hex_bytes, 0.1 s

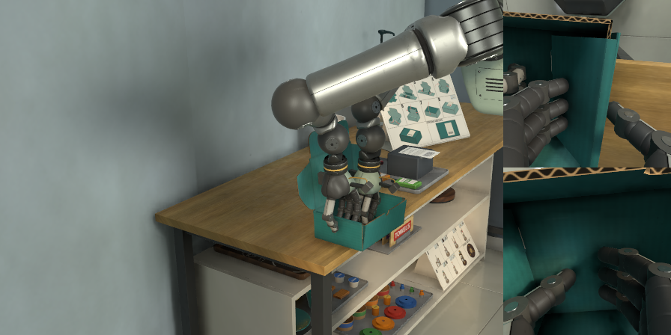R 283 703 1606, -4 100 2, -66 -1 -75, 22, tips 0 -21 144, 23 20 145, 0 19 146, -23 19 145. L 201 663 1505, 9 99 11, -64 14 -75, 37, tips 0 27 144, 23 -27 146, 0 -27 146, -23 -27 146. Base. Camera 1473, -1 32 95, 100 4 0

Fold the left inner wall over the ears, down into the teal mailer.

800800800800800800D7C8008008008008008008008008008008008007FF80F82477B7F8801BFC800800800800800800800800800800800800800800800
